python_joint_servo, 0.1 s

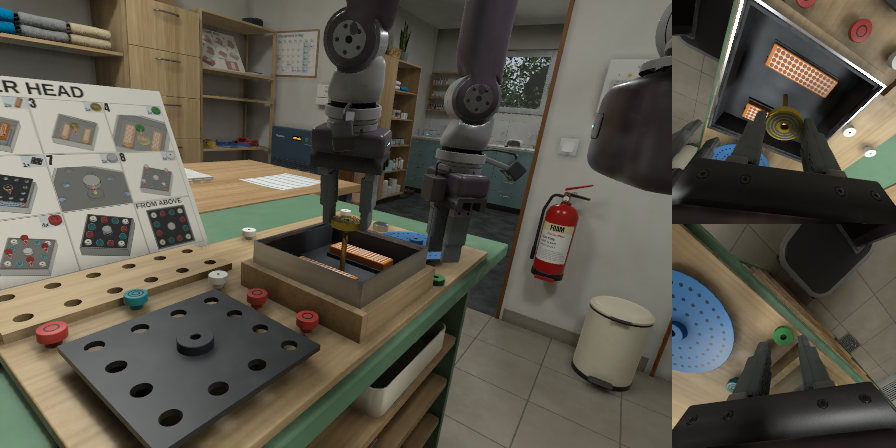R joints -33 37 33 109 0 1 -21, 311 -25 70, 1 1 -100, -81 59 0, 35. L joints -9 23 45 94 31 17 -92, 409 104 121, 5 -15 -99, 95 31 0, 43. Torso joints 851. Base. Camera 121 534 262, 56 -78 -28, -80 -60 9
right.servo_j([-0.581, 0.637, 0.582, 1.901, 0.003, 0.010, -0.362])
right.gripper.move(0.035)
left.servo_j([-0.149, 0.396, 0.789, 1.633, 0.535, 0.288, -1.612])
left.gripper.move(0.043)
torso.move(0.851)
base.move(0.000, 0.000, 0.000)

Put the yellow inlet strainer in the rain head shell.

left.servo_j([-0.150, 0.402, 0.794, 1.626, 0.540, 0.286, -1.617])
left.gripper.move(0.031)
